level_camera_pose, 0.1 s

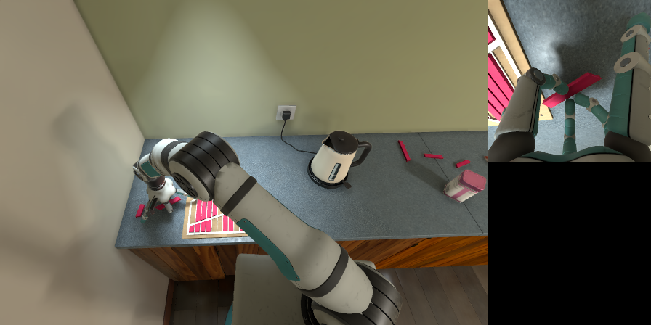R -307 865 423, 0 100 0, -48 0 88, 17, tips 0 -17 133, 108 -36 133, 9 13 133, -9 13 133, -108 -35 133. Base. Camera 904, 0 81 59, 100 0 0
R423716356500600500452500588017t500500500i500500500m500500500r500500500l500500500 B500500500

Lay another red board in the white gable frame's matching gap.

R427716355500600500485500599015t500502499i501500499m500499500r501498499l502500501
